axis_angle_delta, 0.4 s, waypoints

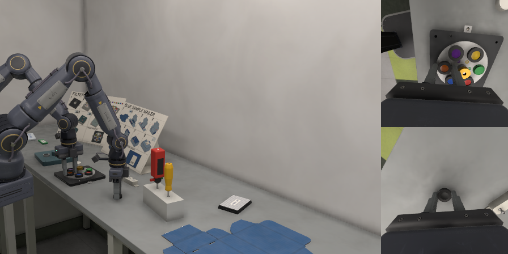R 376 -414 15, 0 0 -100, 83 56 0, 34. L 393 -112 36, 1 0 -100, 97 -26 0, 34. Base. Camera -678 -1422 651, 82 52 -24, 55 -84 4

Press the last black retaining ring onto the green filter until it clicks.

right position: 0.1 0.0 0.0; rotation: -0.75 -0.44 -0.50 0.1; gripper: 2.4
left position: 0.1 0.0 -0.4; rotation: -0.17 0.99 0.00 0.4; gripper: 2.4
base: 0.0 0.0 0.0
